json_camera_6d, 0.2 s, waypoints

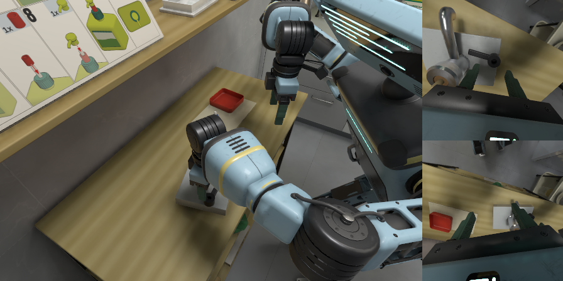R 185 -86 709, 0 70 71, -3 71 -70, 80. L -12 130 698, -1 70 71, -36 66 -66, 57. Base. Camera 698, 0 -70 -71
{"right": {"position": [0.185, -0.086, 0.709], "rotation": [1.000, 0.021, -0.016, -0.026, 0.712, -0.702], "gripper": 0.080}, "left": {"position": [-0.012, 0.130, 0.698], "rotation": [0.933, 0.259, -0.249, -0.359, 0.663, -0.657], "gripper": 0.057}, "base": [0.000, 0.000, 0.000]}

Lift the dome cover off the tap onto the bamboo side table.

{"right": {"position": [0.186, -0.086, 0.709], "rotation": [1.000, 0.014, -0.010, -0.017, 0.713, -0.701], "gripper": 0.080}, "left": {"position": [-0.009, 0.144, 0.705], "rotation": [0.911, 0.293, -0.288, -0.411, 0.648, -0.641], "gripper": 0.057}, "base": [0.000, 0.000, 0.000]}
